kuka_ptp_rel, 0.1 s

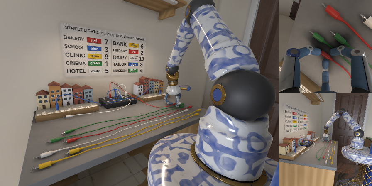R joints 29 39 -1 98 -24 35 -107, 491 -315 3, 3 -30 -95, -10 95 -30, 27, tips 0 -22 133, 19 10 132, -19 10 132. Torso joints 493. Base. Camera -44 341 279, 80 -55 -25, -56 -83 4

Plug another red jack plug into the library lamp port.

PTP_REL {A1 0.00, A2 0.02, A3 0.02, A4 -0.08, A5 0.01, A6 0.06, A7 0.00}
GRIP(27.2)
SET_thumb({thumb_x 0.0, thumb_y 2.5, thumb_z 0.0})
SET_index({index_x -2.5, index_y -1.9, index_z -0.5})
SET_middle({middle_x 2.5, middle_y -1.3, middle_z 0.0})
